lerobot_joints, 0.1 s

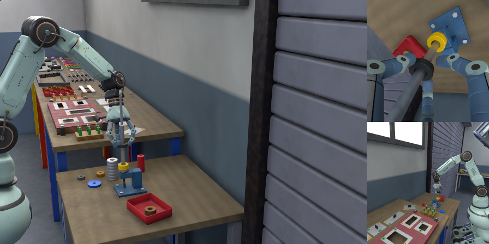R joints -4 13 109 -28 59 6, 400 -66 199, -11 -39 -91, 95 22 -21, 38, tips 0 -29 146, 19 11 144, -27 15 146. Torso joints 166. Base. Camera -319 -1431 753, 57 77 -29, 80 -60 0
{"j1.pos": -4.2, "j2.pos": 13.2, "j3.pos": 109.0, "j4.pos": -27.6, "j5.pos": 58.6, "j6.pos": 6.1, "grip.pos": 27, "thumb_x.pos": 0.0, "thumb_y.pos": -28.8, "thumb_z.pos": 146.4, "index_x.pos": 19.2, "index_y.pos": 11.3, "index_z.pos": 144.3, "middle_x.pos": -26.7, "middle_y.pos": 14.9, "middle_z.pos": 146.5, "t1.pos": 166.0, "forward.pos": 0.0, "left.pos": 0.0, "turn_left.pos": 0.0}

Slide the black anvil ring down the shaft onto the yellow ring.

{"j1.pos": -4.2, "j2.pos": 17.5, "j3.pos": 111.2, "j4.pos": -29.7, "j5.pos": 52.6, "j6.pos": 9.8, "grip.pos": 16, "thumb_x.pos": 0.0, "thumb_y.pos": -24.2, "thumb_z.pos": 145.1, "index_x.pos": 19.1, "index_y.pos": 11.3, "index_z.pos": 144.4, "middle_x.pos": -20.8, "middle_y.pos": 9.2, "middle_z.pos": 144.3, "t1.pos": 166.0, "forward.pos": -0.1, "left.pos": 0.0, "turn_left.pos": 0.0}
